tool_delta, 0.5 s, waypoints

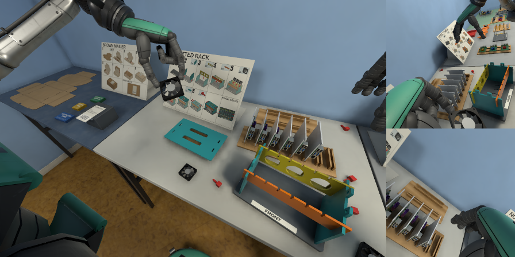R 310 174 224, 0 100 0, 46 0 89, 96, tips 15 -12 123, 21 106 124, 4 106 125, -13 107 122, -28 104 102. L -63 150 334, 22 92 -31, -97 18 -17, 32, tips 17 -11 125, 16 -70 126, 6 -45 62, -10 -43 56, -22 -42 51. Base. Head 28 37. Camera 1287, -4 69 72, 100 6 0

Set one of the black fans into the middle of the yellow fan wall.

R500500500 L549368574496451547485t500481498i502518495m500501501r500500500l500500500 B500500500
